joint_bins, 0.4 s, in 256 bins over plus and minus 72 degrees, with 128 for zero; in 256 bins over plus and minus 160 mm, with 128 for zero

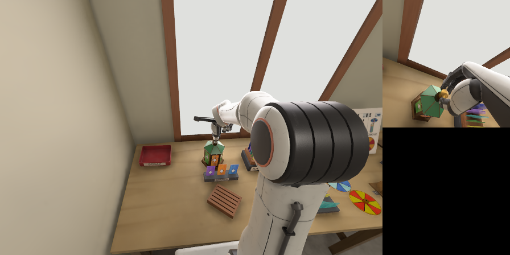R joints 5 9 116 -30 23 28, 646 -65 209, 0 0 -100, 95 -32 0, 20, tips 21 45 176, 34 88 178, 9 86 177, -14 60 80, -31 59 73. Torso joints 522. Base. Camera 26 146 819, 76 -9 -64, -12 -99 0

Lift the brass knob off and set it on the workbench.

135 129 127 185 125 52 10 128 128 128 128 128 128 128 128 128 128 128 128 128 128 128 128 128 128 128
